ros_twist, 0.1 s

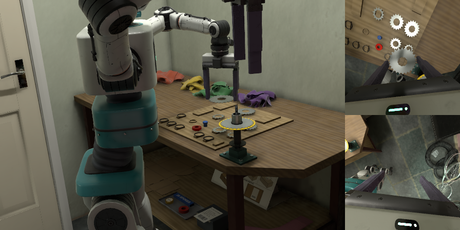R 333 -425 460, 0 0 -100, 0 -100 0, 128. L 390 273 176, -1 1 -100, 88 -48 -1, 100. Base. Camera 136 -1299 650, 4 95 -32, 99 -6 -8

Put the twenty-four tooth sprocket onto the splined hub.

right_twist: {linear: {x: 0.000, y: 0.000, z: 0.000}, angular: {x: 0.00, y: 0.00, z: 0.00}}
right_gripper: {position: 0.128}
left_twist: {linear: {x: 0.027, y: -0.227, z: 0.085}, angular: {x: 0.00, y: 0.00, z: 0.00}}
left_gripper: {position: 0.090}
cmd_vel: {linear: {x: 0.000, y: 0.000}, angular: {z: 0.00}}
